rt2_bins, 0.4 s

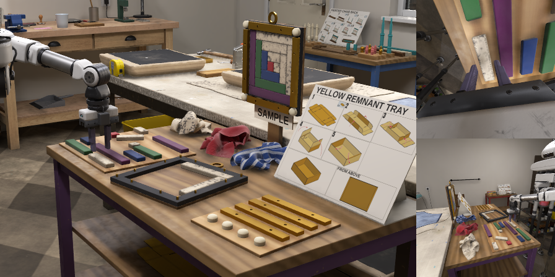R 572 39 60, 1 0 -100, 100 1 1, 38. Base. Camera -234 -1726 642, 54 79 -28, 83 -57 0

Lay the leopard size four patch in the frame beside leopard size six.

0 126 126 108 130 129 126 168 128 128 128
